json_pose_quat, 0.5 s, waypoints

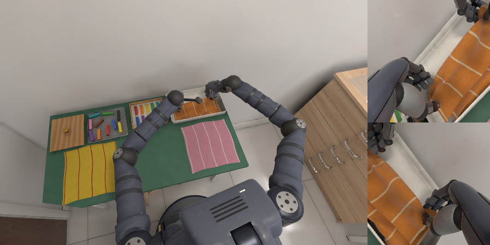R 656 -235 68, -6 -3 -100, 94 33 -7, 2, tips 16 42 122, 21 58 124, 4 60 124, -13 57 122, -28 59 109. L 644 -54 61, -7 2 -100, -95 31 8, 31, tips 15 -23 125, 21 -70 126, 4 -67 125, -13 -68 122, -28 -72 110. Base. Camera 110 106 924, 45 -16 -88, -28 -96 3
{"right": {"position": [0.656, -0.235, 0.068], "rotation": [0.017, -0.579, -0.815, 0.028], "gripper": 0.002, "thumb": [0.016, 0.042, 0.122], "index": [0.021, 0.058, 0.124], "middle": [0.004, 0.060, 0.124], "ring": [-0.013, 0.057, 0.122], "little": [-0.028, 0.059, 0.109]}, "left": {"position": [0.644, -0.054, 0.061], "rotation": [0.023, 0.586, -0.809, -0.031], "gripper": 0.031, "thumb": [0.015, -0.023, 0.125], "index": [0.021, -0.070, 0.126], "middle": [0.004, -0.067, 0.125], "ring": [-0.013, -0.068, 0.122], "little": [-0.028, -0.072, 0.110]}, "base": [0.000, 0.000, 0.000]}

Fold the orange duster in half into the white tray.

{"right": {"position": [0.655, -0.234, 0.086], "rotation": [0.005, -0.579, -0.815, 0.008], "gripper": 0.001, "thumb": [0.016, 0.046, 0.120], "index": [0.021, 0.055, 0.123], "middle": [0.004, 0.059, 0.124], "ring": [-0.013, 0.058, 0.122]}, "left": {"position": [0.651, -0.056, 0.063], "rotation": [0.007, 0.587, -0.809, -0.010], "gripper": 0.048, "thumb": [0.015, -0.015, 0.124], "index": [0.021, -0.078, 0.125], "middle": [0.004, -0.078, 0.126], "ring": [-0.013, -0.079, 0.122], "little": [-0.027, -0.081, 0.109]}}
